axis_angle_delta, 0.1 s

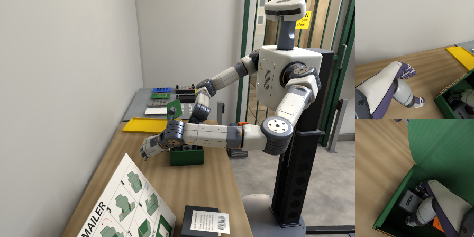R 536 108 874, -15 6 -99, 99 -3 -16, 70, tips 15 4 124, 21 89 125, 4 90 125, -13 89 122, -27 92 108. L 672 245 993, -18 -59 -79, -98 21 7, 70, tips 15 -4 125, 21 -89 126, 4 -90 126, -13 -90 122, -28 -92 108. Base. Camera 660 1113 1528, -8 -91 -42, -99 10 -3

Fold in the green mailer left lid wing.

right position: -0.2 -0.1 -0.6; rotation: 0.08 0.99 -0.14 1.1; gripper: 7.0; thumb: 0.0 0.0 0.0; index: 0.0 0.0 0.0; middle: 0.0 -0.1 0.1; ring: 0.0 -0.1 0.0; little: 0.0 0.0 0.1
left position: 0.3 -2.9 -0.1; rotation: 0.80 -0.60 -0.04 0.9; gripper: 7.0; thumb: 0.0 0.0 0.0; index: 0.0 0.0 0.0; middle: 0.0 0.0 0.0; ring: 0.0 0.0 0.0; little: 0.0 0.0 0.0
base: 0.0 0.0 0.0
